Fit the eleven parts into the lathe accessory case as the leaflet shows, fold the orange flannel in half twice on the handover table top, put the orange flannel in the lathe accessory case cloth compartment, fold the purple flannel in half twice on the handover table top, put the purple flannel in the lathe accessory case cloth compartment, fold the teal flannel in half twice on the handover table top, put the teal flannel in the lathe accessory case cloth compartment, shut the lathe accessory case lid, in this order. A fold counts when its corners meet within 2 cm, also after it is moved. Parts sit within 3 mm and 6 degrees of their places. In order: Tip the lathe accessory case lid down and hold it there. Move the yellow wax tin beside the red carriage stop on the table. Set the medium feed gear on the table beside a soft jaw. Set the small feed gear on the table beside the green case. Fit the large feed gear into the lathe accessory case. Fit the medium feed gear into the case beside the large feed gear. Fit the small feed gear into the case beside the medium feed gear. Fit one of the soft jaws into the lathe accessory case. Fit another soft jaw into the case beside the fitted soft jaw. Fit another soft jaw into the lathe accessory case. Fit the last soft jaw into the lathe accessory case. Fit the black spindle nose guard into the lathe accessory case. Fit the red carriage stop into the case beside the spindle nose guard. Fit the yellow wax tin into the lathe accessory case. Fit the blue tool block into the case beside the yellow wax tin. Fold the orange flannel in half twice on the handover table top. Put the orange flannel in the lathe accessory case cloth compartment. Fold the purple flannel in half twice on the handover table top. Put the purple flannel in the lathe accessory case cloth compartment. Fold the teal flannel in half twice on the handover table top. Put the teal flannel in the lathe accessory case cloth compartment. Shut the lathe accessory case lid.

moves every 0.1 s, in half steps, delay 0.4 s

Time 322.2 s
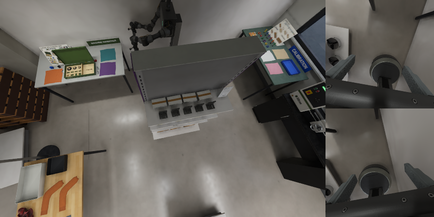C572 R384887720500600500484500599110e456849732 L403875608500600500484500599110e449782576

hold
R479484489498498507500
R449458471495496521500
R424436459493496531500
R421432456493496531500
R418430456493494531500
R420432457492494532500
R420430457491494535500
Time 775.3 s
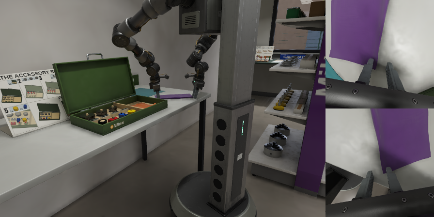C516 R552587615483596521492477597031e575498659 L489587609513596524508523403030e441482561

R502474492492500500509 L500474492492500500509
R500468496492500498500 L500466496492500500500
R500464498490500498505e486470518 L502464498490500500505e496468520
R500460498490500498500e482464520 L502462498490500498500e496466524
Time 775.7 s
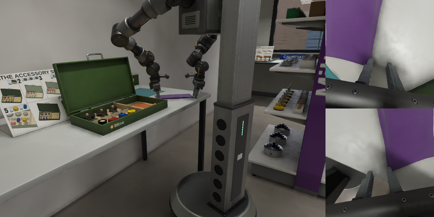C516 R552586611483597518492480598031e574499658 L489586606514597521508520402034e439481560

R502464498490500500500e482460520 L500462498490500498500
R500478498 L500476498
hold
hold
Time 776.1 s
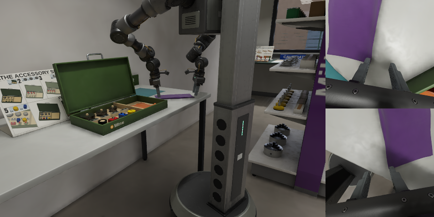C516 R552579610483598512492486599045e572495660 L489579605514598515508514401044e438477562

hold
R492500518500488498500 L508500496498488500500
R480498538498476498500 L516498492498476500500
R473498552498468500500 L522498490498470500500
R473498548498468500500 L522498492498468500500
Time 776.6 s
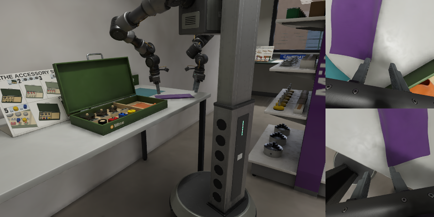C516 R552575610483598509492490599045e569490663 L489575605515598512508511401044e438472565

R473498544498468500500 L524498494498468500500
R468496538498468500500e524468530 L524498494498468500500
R466496538498468500500e516468524 L524500498498468498500
R468498534498468500500e508470520 L524500502498470498500
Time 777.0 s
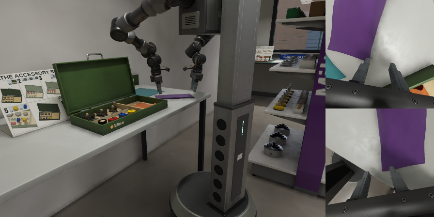C516 R549575616483598506479490597045e576486670 L492575603513598513521510403044e438474565

R468498534498468500500 L526498506498470500500
R468498532498468500500 L526498506498470500500
R468498528498470498500 L526498508498468498500
R468498524498470498500 L526498510498468498500
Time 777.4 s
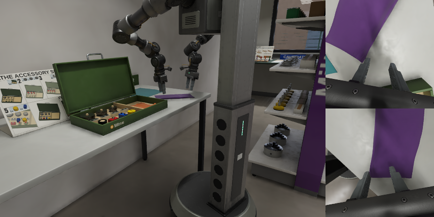C516 R543574624483598501457492590045e581480676 L497574602511598514543508410044e441477566

R468498520498468500500 L524498514500468498500
R470500520498468500500 L524500514500470500500
R472502520500468498500 L522504514498470500500e526510522
R472504518500468498500 L522506514498470498500e526510522
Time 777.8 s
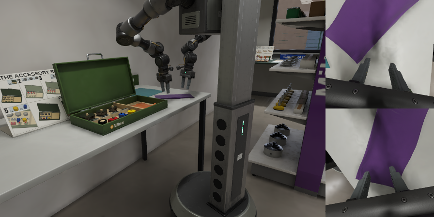C516 R536574631484599495438493578045e580475678 L502574604508599515562506422044e445480568

R474508516498470498500 L518508514498468498500
R476508514498470498500 L518508514498468498500
R476508514500470498500e468488488 L518508516498468498500
R478510512500468498500 L520508516500470498500
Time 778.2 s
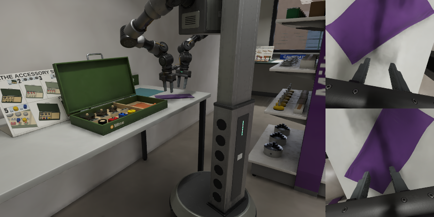C516 R530574636486599491422495562045e577472678 L507574607506599516578505437044e450483572

R478510510500468498500 L518510518500470500500
R478508510500470498500 L516510520498470500500
R478508510500470498500 L516510522498468498500
R480508508500468498500 L514508522500468498500
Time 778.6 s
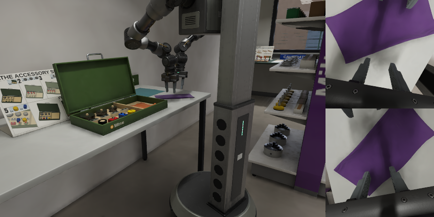C516 R525576639490599487410497544045e572470676 L511576610504599515590503456044e455486575

R482508506502468498500 L512508524500468498500
R482508504502468498500e480510480 L512508524500468498500
R484510504500470498500e482512480 L510510524500470498500
R486510504500472498500 L510508524500472498500
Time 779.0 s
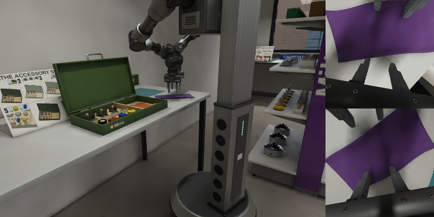C516 R520578641495599485403498523045e565469673 L514578614501599515597502477044e461489578

R490506502500482500500 L506506516500482498500
R496502500500492500500
R500500500 L500500500500498500500
hold
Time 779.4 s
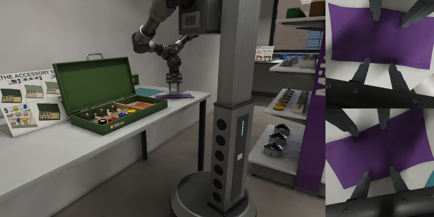C516 R517580642500599485400500501045e560470669 L517580619499599515600501500044e466492580

hold
R500508500 L500508500
R500518500 L500518500
R500524498 L500522500
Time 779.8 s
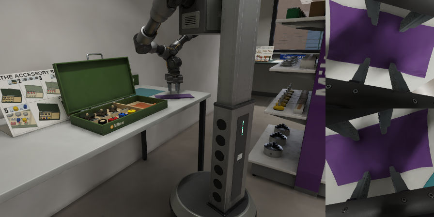C516 R515580642501599485400500492045e558470667 L517581621499599514600500508044e468493580

R500522500 L500522500
R502520500 L500522500
R502520500 L500520500e504504500
R500520498 L500518500
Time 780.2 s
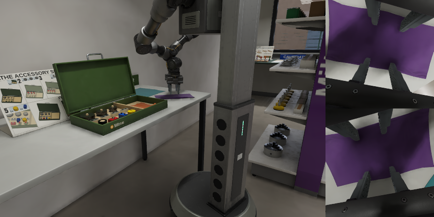C516 R515582642501599485400500492045e558471666 L517582621499599514600500508044e468494580

R500516500 L500514500
R500512500 L500514498
R500510500 L500512500
R500508498
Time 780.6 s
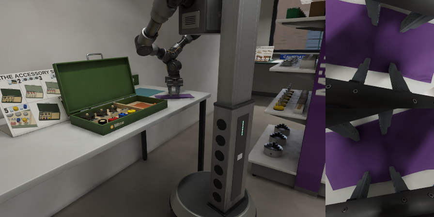C516 R515586642501599485400500492045e557474665 L517586621499599514600500508044e470495579

hold
hold
R500506500500500500494 L500504498500500500494
hold
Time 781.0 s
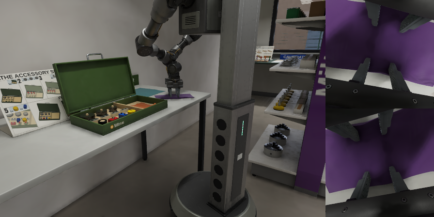C516 R515589642501599485400500492045e557476663 L517589621499599514600500508044e470496579

hold
hold
R500506500500500500496 L500506498500502500497
hold
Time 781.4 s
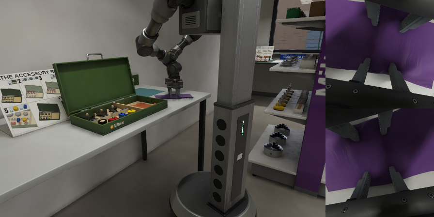C516 R515589642501599486400500492045e557477663 L517589621499599515600500508044e470496579

L498504498498500500500
hold
R502506500500500500496 L498506500500500500495
hold
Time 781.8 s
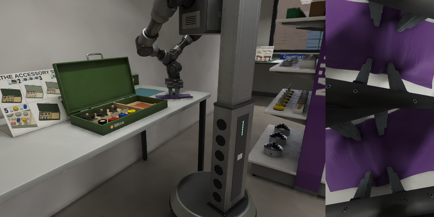C516 R515589642501599486400500492035e557477663 L518589621499599515600500508036e470496579

hold
hold
R500506500498500500496 L500504498498500500496
hold
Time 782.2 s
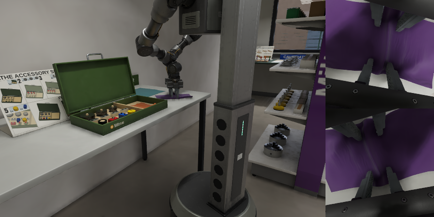C516 R515589642501599486400500492032e557477663 L518589621499599515600500508031e470496579

hold
hold
R502506500500500500495 L498506498500500500496
hold
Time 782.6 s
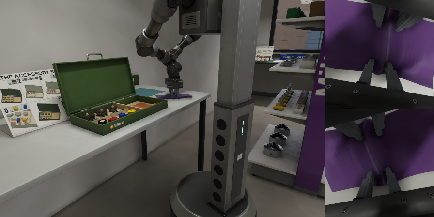C516 R515589642501599486400500492028e557477663 L517589621499599515600500508027e470496579

hold
R500506500500500500496 L498506498500500500495
hold
hold
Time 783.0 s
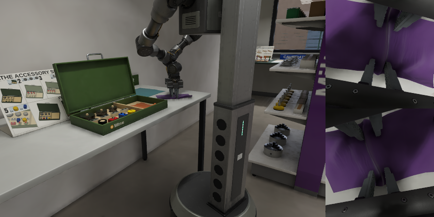C516 R515589642501599485400500492023e557477663 L518589621499599515600500508023e470496579

hold
R502506500500500500495 L500506498498502500496
hold
hold
